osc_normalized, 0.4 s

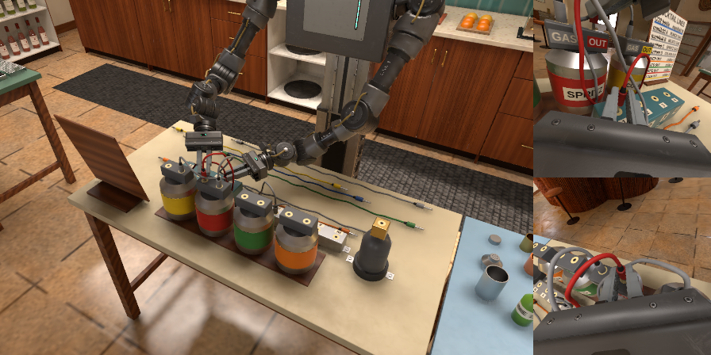R 666 -161 220, 73 46 -51, 54 -84 0, 14. L 542 -163 113, 81 -57 -12, -58 -82 0, 15. Base. Camera 1361 451 935, -67 -38 -63, -50 87 0

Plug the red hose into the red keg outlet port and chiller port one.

[-0.002, 0.000, -0.100, 0.000, 0.000, 0.000, 1.00, 0.001, 0.000, -0.034, 0.112, 0.159, 0.005, 1.00, 0.000, 0.000, 0.000]
